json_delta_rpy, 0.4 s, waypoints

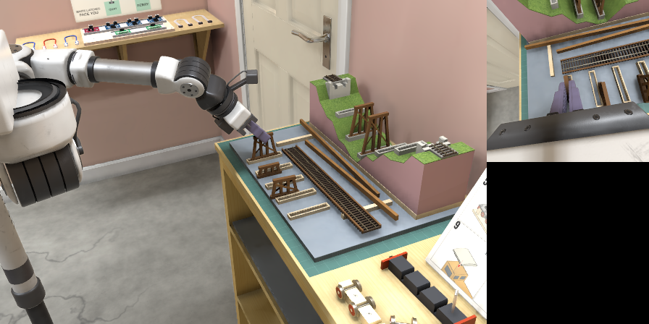R 677 230 74, 65 2 -76, 2 -100 0, 6. Camera 343 -673 589, 26 82 -52, 94 -34 -7

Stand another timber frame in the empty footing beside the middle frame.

{"arm": {"position": {"x": 18.5, "y": -14.6, "z": 47.2}, "rotation": {"roll": 0.0, "pitch": 0.0, "yaw": 0.1}, "grip": 0.03}}
